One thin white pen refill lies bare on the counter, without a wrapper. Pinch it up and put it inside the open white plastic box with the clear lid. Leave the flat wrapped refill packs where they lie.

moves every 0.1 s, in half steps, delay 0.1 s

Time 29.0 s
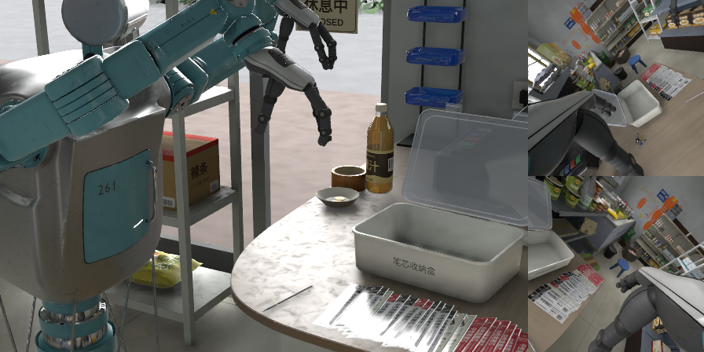C518 R507582563500600500587500450096t515488623i521606624m504606625e434558529 L516572669500600500413500550096t515512623i521394624m504394625e490569737

hold
Lm500502500
Li498500500m500519499
Li496500500m500544485
Li495500500m501554462
Lm502540457
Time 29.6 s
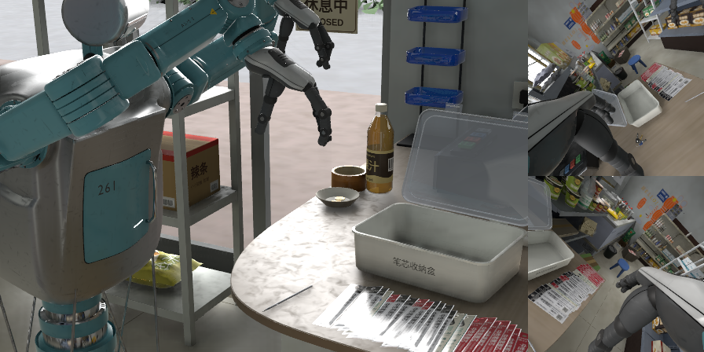C518 R507582563500600500587500450096t515488623i521606624m504606625e434558529 L516572669500600500413500550080t515512623i517394624m505440608e490569737

Li498500500m502516470
Lm501504488
Lm500501494
Li500501500m500500495
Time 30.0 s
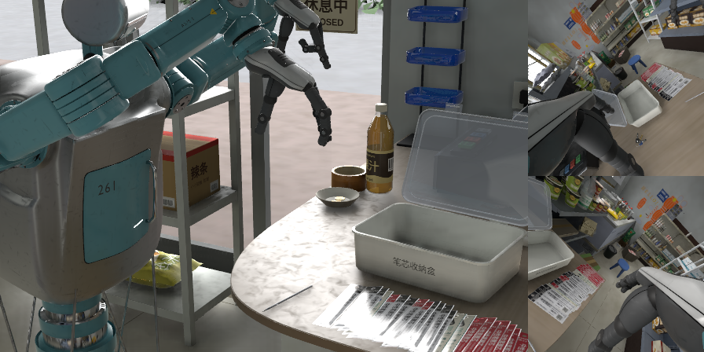C518 R507582563500600500587500450096t515488623i521606624m504606625e434558529 L516572669500600500413500550072t515512623i516395624m506456578e490569737

L500516490t500494501i500506501
L498542472500502500500t500489501i500511501
L497566454500506500500t500488501i500514498
L495578440500506500500t500489499i500514492
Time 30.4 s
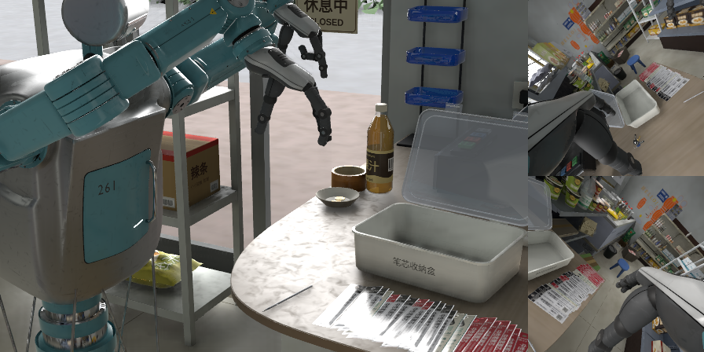C518 R507582563500600500587500450096t515488623i521606624m504606625e434558529 L516580664500600500414500551055t515502624i516407625m506456574e490571737

L493582430500506500500t500489493i500513484
L493580424500506500500t500487485i500511486
L493578420498508500500t501490484i501510491
L493576418498506500500t501492489i502510497
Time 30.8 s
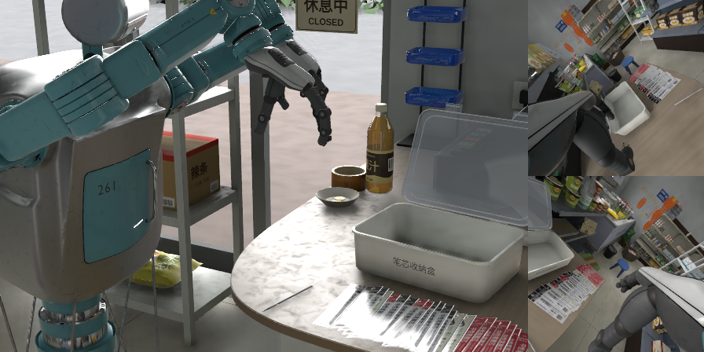C518 R507582563500600500587500450096t515488623i521606624m504606625e434558529 L514597648500600501417499555031t516486611i516424608m506456574e496570731

L493574418498506500500t501489495i501506499
L491574416498506500500t501490498i501505500
L493574416498506500500t501492499i500502500
L493574416498508498500t500499499i501505498m500500499
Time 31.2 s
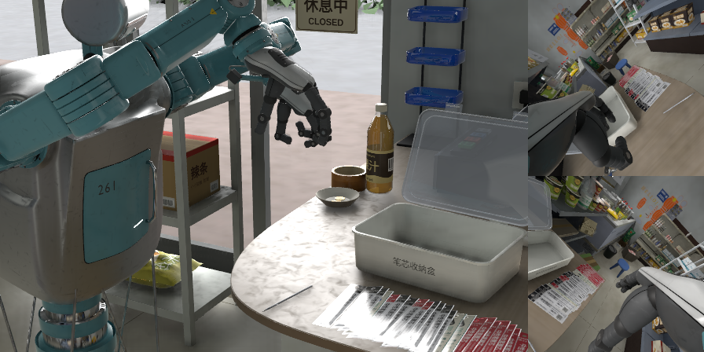C518 R507582563500600500587500450096t515488623i521606624m504606625e434558529 L512615628499600501419499559015t517474606i517432607m506456574e506568717

L493574418498508498500t499504500i500502500m500500501
L493576418500506500500t500499501i500502501m500500501
L493576418500506500500
L493578418498506500500t501496500e527526408
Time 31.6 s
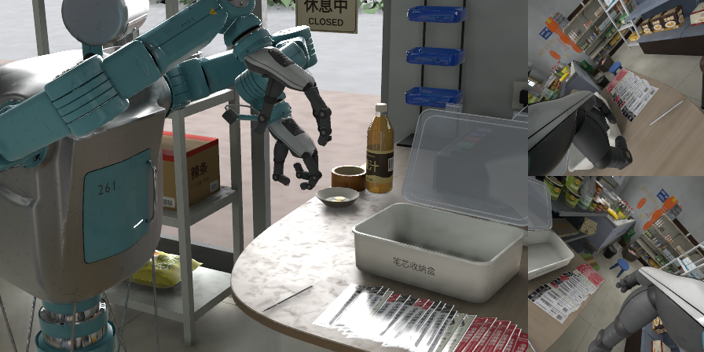C518 R507582563500600500587500450096t515488623i521606624m504606625e434558529 L510629613499600501422499563014t517474607i518434608m506456575e514572698

L491578420498506498500t500496498i500505498m500500499e521530410
L493580424498506498500t501490496i502511495m500500497e515538416
L493580432498506498500t500499500i500499500m500501500
L493576444i499495502m500500501
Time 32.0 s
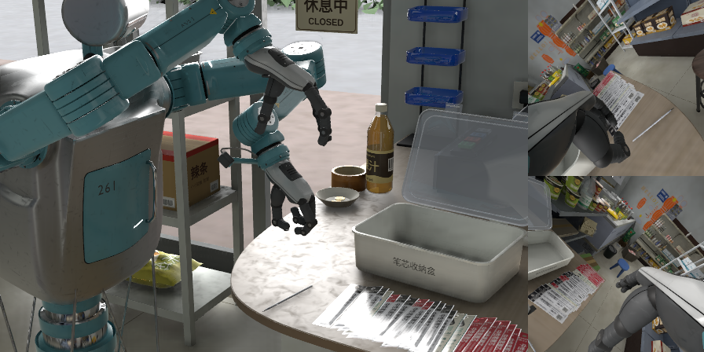C518 R507581563500600500587500450096t515488623i521606624m504606625e434558529 L508646597500600501425499566004t518467604i519441605m506457573e518580680

L495564456498504498500
L498552468498504500500t500502501
L500536480
L500518492
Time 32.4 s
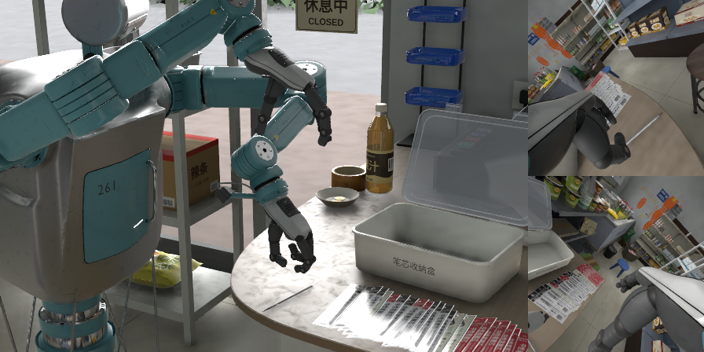C518 R507582563500600500587500450096t515488623i521606624m504606625e434558529 L507658590500600500427500568011t517471606i517435608m506456574e517588672

L500506498
hold
L500502500
hold
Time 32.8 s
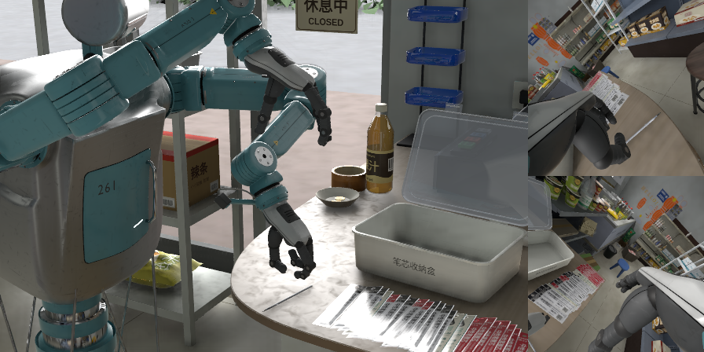C518 R507582563500600500587500450096t515488623i521606624m504606625e434558529 L507658590500600500427500568011t518471606i517435608m506456574e517589671

hold
L502502500
L502518502e500504496
L502534502
L502538502
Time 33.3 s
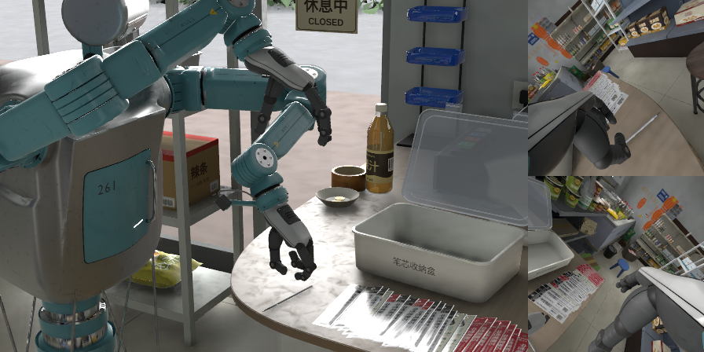C518 R507582563500600500587500450096t515488623i521606624m504606625e434559529 L507661590500600500427500568011t518471606i517435608m506456574e517590671

L500534502
L498530500
L500528500
L500522500
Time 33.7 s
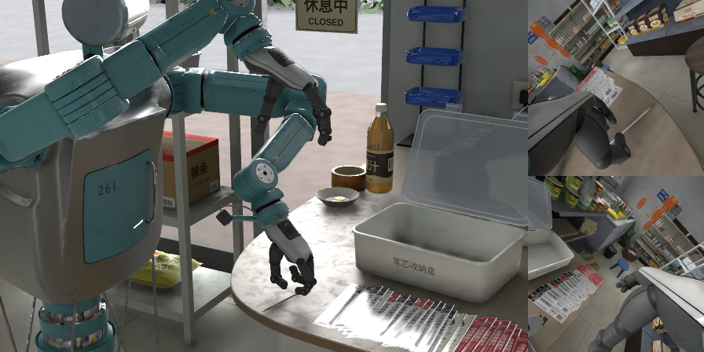C518 R507581563500600500587500450096t515488623i521606624m504606625e434558529 L507668590500600500427500568011t518471606i517435608m506456574e517595670

L500516500
L500508500
hold
hold
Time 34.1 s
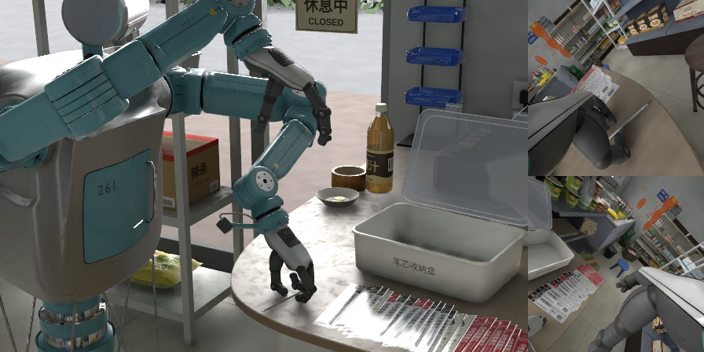C518 R507582563500600500587500450096t515488623i521606624m504606625e434558529 L508670590500600499427500568011t517471606i518435607m506456574e517596670

Lt500495500i500504501
hold
Li500504500
L498506502502502500500i500505500
Lt500499500
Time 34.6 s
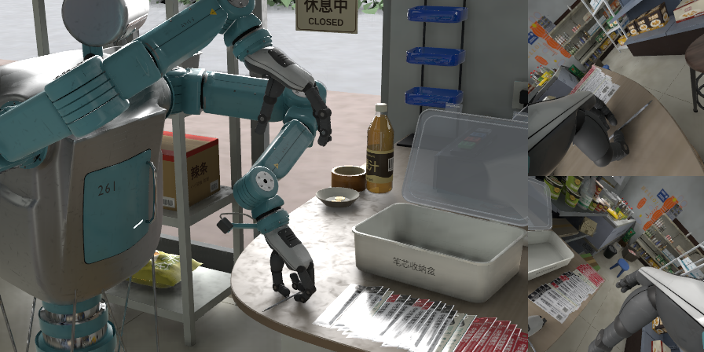C518 R507582563500600500587500450096t515488623i521606624m504606625e434559529 L508670590500600499427501568004t517466606i518439607m506456574e517596670

Lt500499501i500504501
Lt500498500i500504501
Lt500497500i500504501
Lt500497500i500505500
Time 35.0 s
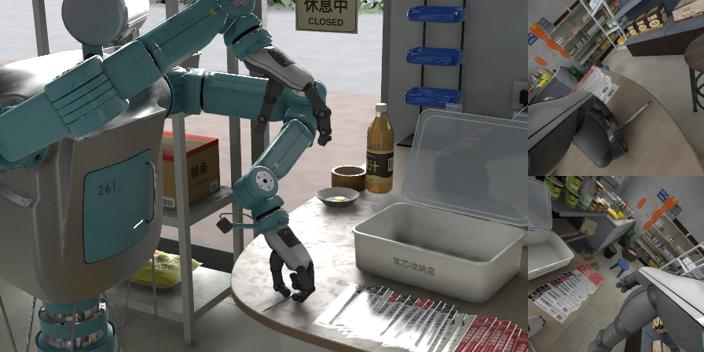C518 R507582563500600500587500450096t515488623i521606624m504606625e434558529 L508670590500600500427501569000t517464606i519444608m506456574e517596670

Lt500497500i500505500
Lt500497500
Li500503500
Lt500501499i500500501
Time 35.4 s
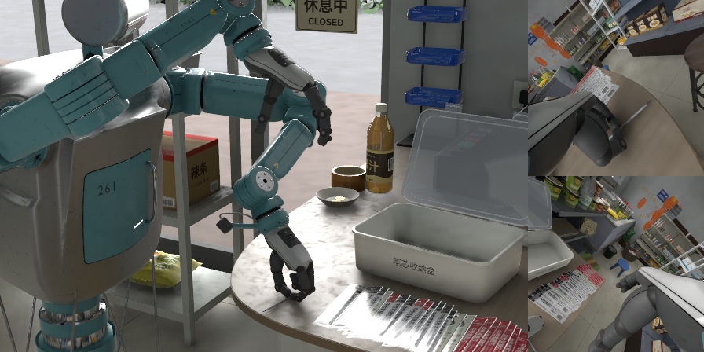C518 R507582563500600500587500450096t515488623i521606624m504606625e434558529 L508670590500600500427501569000t517462607i519447608m506456574e517596670

Lt500499498i500502499m500500498
Lt501498498i501503498m500500497
Lt501497499m500500497
L500500502i500503499m500500497
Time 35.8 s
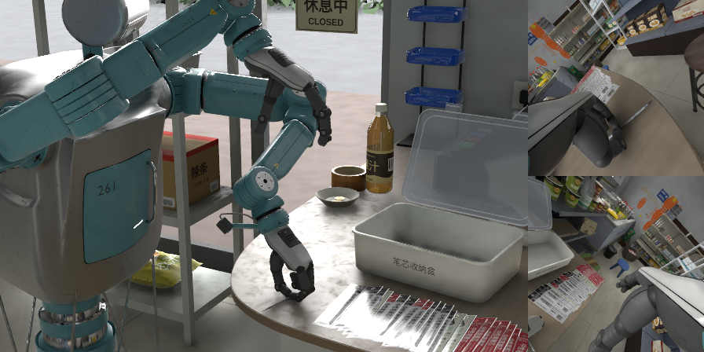C518 R507582563500600500587500450096t515488623i521606624m504606625e434559529 L508670590500600500427500569000t518462606i520448607m506456571e517596670

L498490502t500497499m500500497
L500482502m500500497e500482500
L500476500m500500497
L502464500500496500500
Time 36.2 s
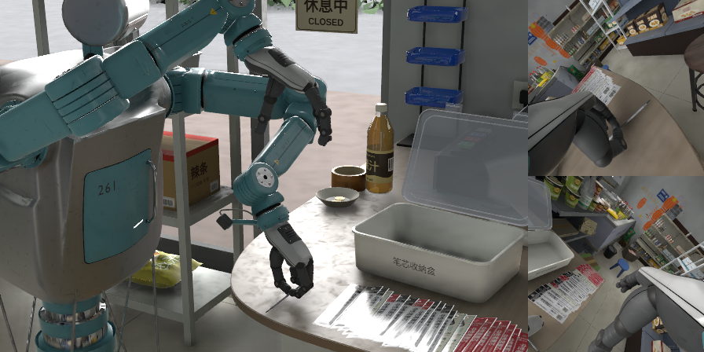C518 R507581563500600500587500450096t515488623i521606624m504606625e434558529 L508667590500600500427500569000t518462606i519448607m507456568e517593671

L506448502500492500500m500500497
L516436506500488500500
L526434512500484500500e502458514
L536440514500484500500e500458516
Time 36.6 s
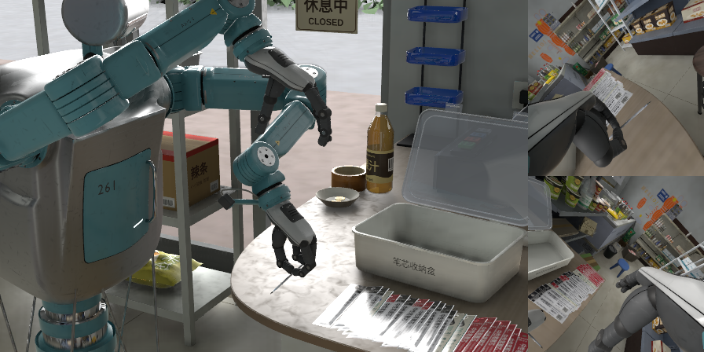C518 R507582563500600500587500450096t515488623i521606624m504606625e434558529 L511655592500600500422500562000t518462606i519448607m507456565e518586673

L540450513500486500500
L532466512500490500500
L514484508
hold
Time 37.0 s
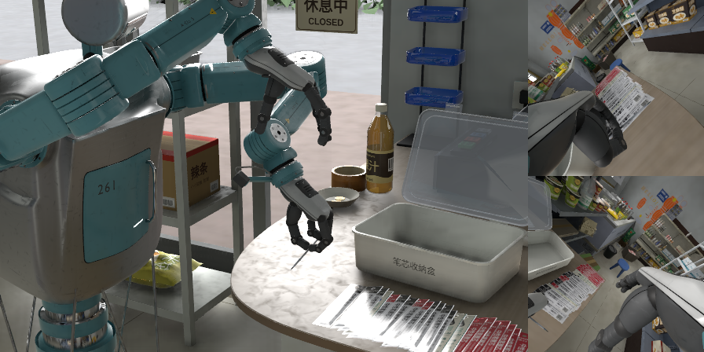C518 R507582563500600500587500450096t515488623i521606624m504606625e434558529 L517647594500600500417500556000t518462606i519448607m507456565e518581677

L500500500502500500500
hold
hold
L522474508500494500500
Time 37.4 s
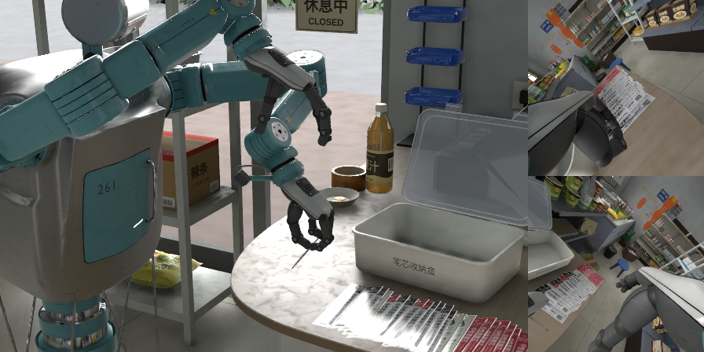C518 R507582563500600500587500450096t515488623i521606624m504606625e434558529 L517647594500600500417500556000t518462606i519448607m507456565e518581676

L548450517500488500500
L570450529500482500500
L586464535500480500500
L597480539500482500500e498494536
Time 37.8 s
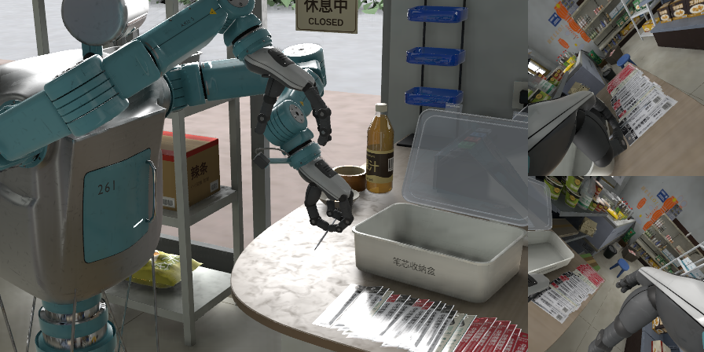C518 R507582563500600500587500450096t515488623i521606624m504606625e434558529 L531638599500600500411500546000t518462606i519448607m507456565e517578683

L599494539500482500500e498498530
L601500539500482498500e498502522
L601500539500480498500e498502516
L601500541500480500500
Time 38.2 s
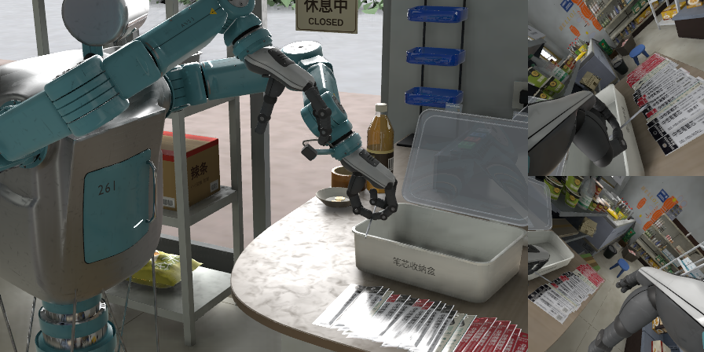C518 R507581563500600500587500450096t515488623i521606624m504606625e434558529 L552637607500600500406500534000t518462606i519448607m507456565e517577688

L601500541500482500500
L599502539500482498500
L595510537500482498500
L582534533500482498500
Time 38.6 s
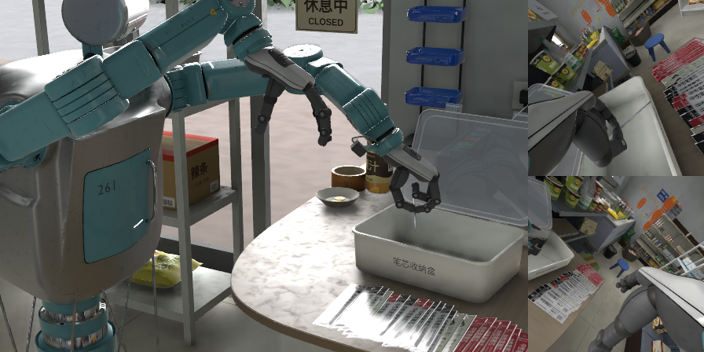C518 R507582563500600500587500450096t515488623i521606624m504606625e434558529 L573638616499600500402499521000t518462606i519448607m507456565e517580687

L566562525500486498500
L538578515500492498500e504536478
L514584504e502534482
L502578500
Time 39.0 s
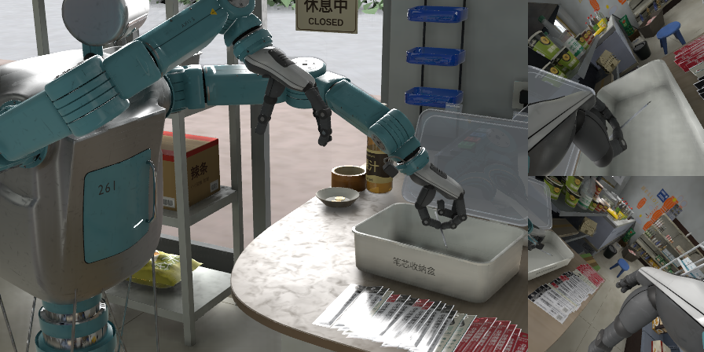C518 R507582563500600500587500450096t515488623i521606624m504606625e434558529 L583655619500600501401500514000t518462606i519448607m507456565e518588682

L500570498
L500556500
L498546500
L498536498
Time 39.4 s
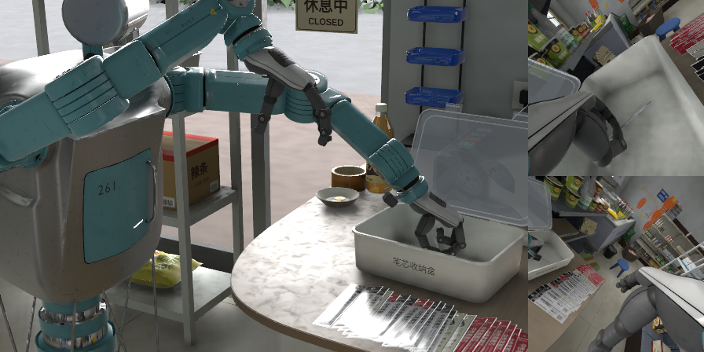C518 R507582563500600500587500450096t515488623i521606624m504606625e434558529 L583665620500600500401500514000t518462606i519448607m507456565e518594680

L500526498
L500514500
hold
hold
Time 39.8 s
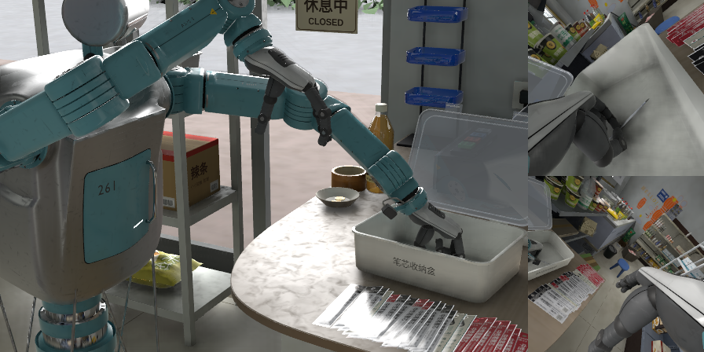C518 R507582563500600500587500450096t515488623i521606624m504606625e434558529 L583669619500600500401500514000t518462606i519448607m507456565e518596679

Li500502499m500499500
Lt500499500i500501500m500499500
L500498500t500501500i500499500m500501500
L500496500t500502500i500498500m500501500
L500492500t500503500i500497500
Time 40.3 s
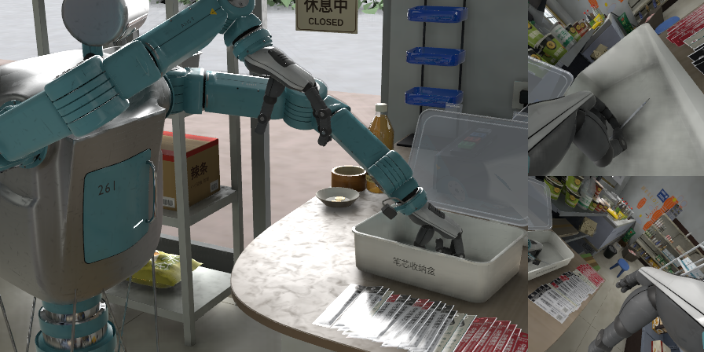C518 R507582563500600500587500450096t515488623i521606624m504606625e434558529 L583669619500600500401500514000t518462606i519448607m507456565e518596679

L500486500t500506500i499492500m500500502
L500466500t499511500i498488500m500500506
L500442500t499515500i498484500m500500506e502464512
L500418500t498516503i498483500m500500506e502452514
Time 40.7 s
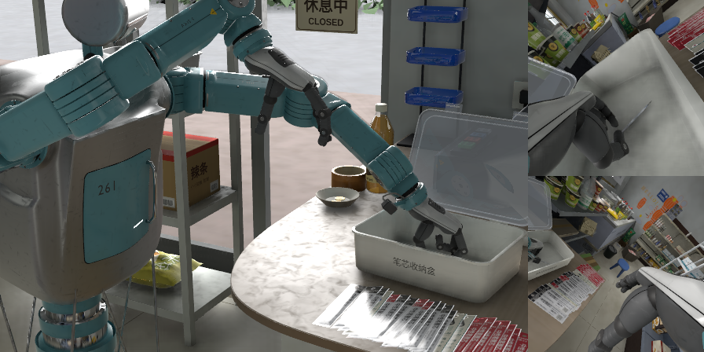C518 R507582563500600500587500450096t515488623i521606624m504606625e434558529 L583663619500600500401500514010t517471606i518437607m507457569e518592681

L500402500t497515509i498483507e500450516
L498394500t497512510i498488509m500500503e498448514
L494394502t498506505i499493507
L474404512t500503501
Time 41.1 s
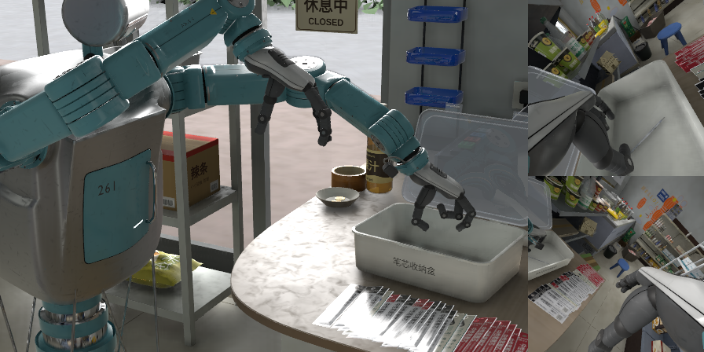C518 R507582563500600500587500450096t515488623i521606624m504606625e434558529 L582642619501600500401501514038t514489616i515417615m507457574e518581684

L450422523
L434448529
L428472531
L432488529e487488552
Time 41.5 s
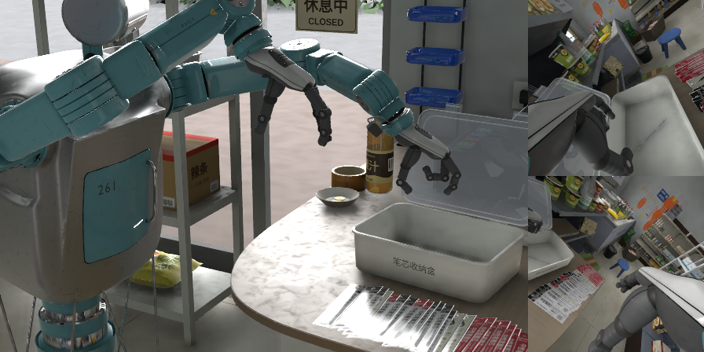C518 R507582563500600500587500450096t515488623i521606624m504606625e434558529 L571628624501600500401501514040t515491615i515416617m507457574e515576696

L444494525e489490538
L468498514e492492522
Le498500506
hold
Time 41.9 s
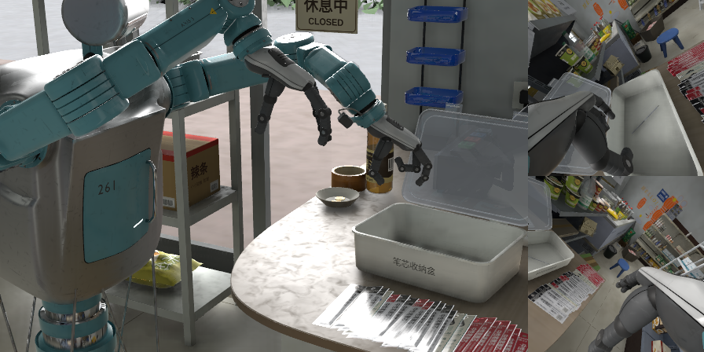C518 R507582563500600500587500450096t515488623i521606624m504606625e434558529 L562626629501600500401501514040t515491615i515416617m507457574e514574702

hold
hold
hold
hold
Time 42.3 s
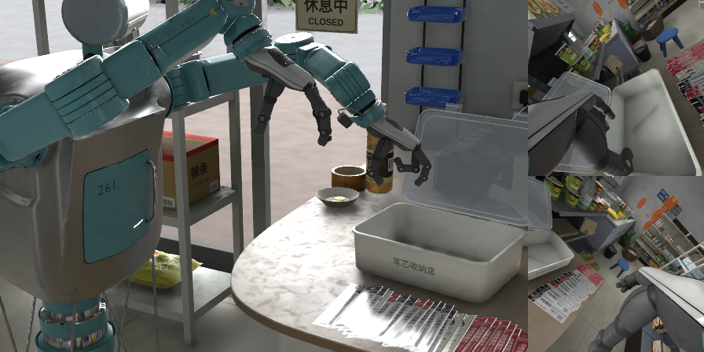C518 R507582563500600500587500450096t515488623i521606624m504606625e434558529 L562626628500600500401500514040t515491615i515416617m507457574e514574702

hold
hold
hold
hold
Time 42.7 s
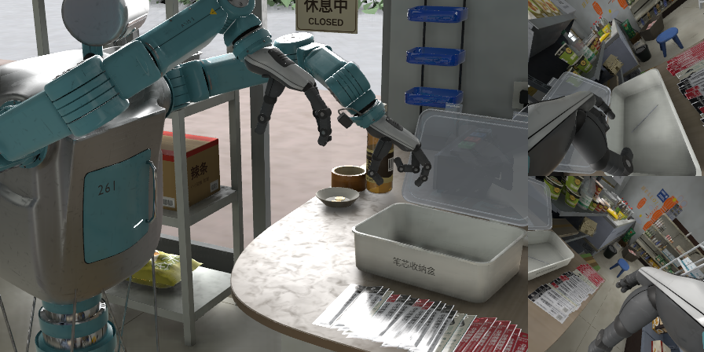C518 R507582563500600500587500450096t515488623i521606624m504606625e434558529 L562626628500600500401500514040t515491615i515416617m507457574e514574702

hold
hold
hold
hold
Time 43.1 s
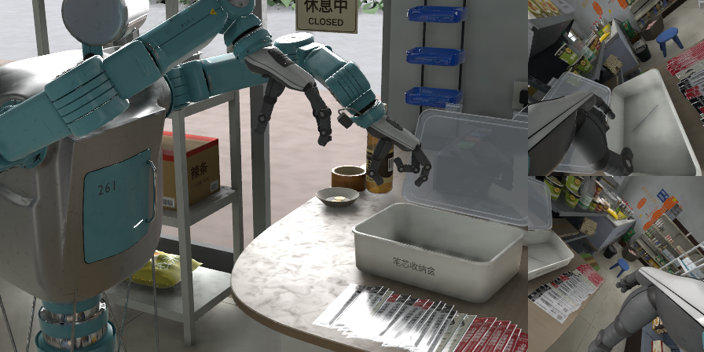C518 R507582563500600500587500450096t515488623i521606624m504606625e434558529 L562626628500600500401500514040t515491615i515416617m507457574e514574702

done
